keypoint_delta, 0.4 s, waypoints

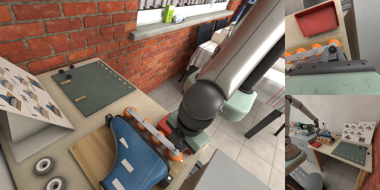R 176 406 215, 12 99 8, 57 0 -82, 26. Base. Camera 526, 10 69 72, 99 -14 0

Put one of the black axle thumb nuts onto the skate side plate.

R501510497514499478485499520 B500501500
